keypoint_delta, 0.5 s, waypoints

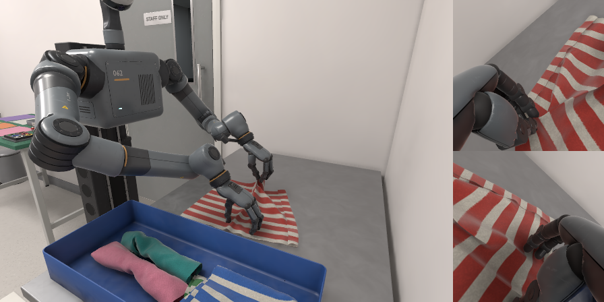R 46 443 639, 2 100 0, 91 -2 -41, 69, tips 15 4 124, 27 88 125, 6 90 125, -16 88 121. L 119 387 827, 3 100 -1, -88 3 48, 0, tips 16 -44 121, 24 -57 124, 6 -56 123, -13 -53 121. Base. Camera 1260, 0 32 95, 100 0 0

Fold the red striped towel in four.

R499505499532501486471501513t502518498i499490499m500492500r500496500 L501501499500499501500499501t503485493i499511496m500503499r500499500 B500500500
